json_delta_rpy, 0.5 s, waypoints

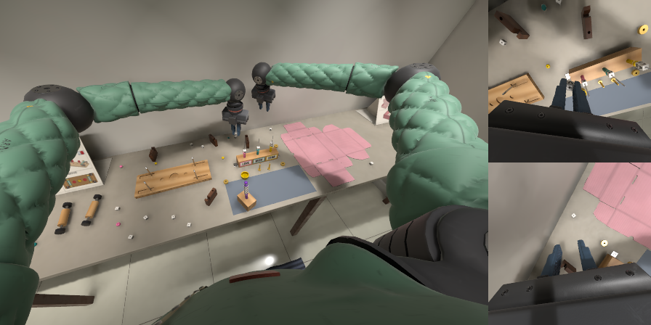R 885 -379 207, 20 -24 -95, -75 -66 0, 31. L 754 -181 183, 0 0 -100, -57 -82 0, 13. Base. Head -17 49. Camera 142 -28 694, 62 -19 -76, -30 -95 0

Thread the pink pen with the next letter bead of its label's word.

{"right": {"position": {"x": 2.1, "y": -1.4, "z": -0.6}, "rotation": {"roll": -0.4, "pitch": -0.5, "yaw": -0.8}}, "left": {"position": {"x": -31.0, "y": -16.2, "z": 14.4}, "rotation": {"roll": 0.2, "pitch": 0.0, "yaw": 20.2}, "grip": 0.08}, "head": {"pan": 0.1, "tilt": 0.0}}
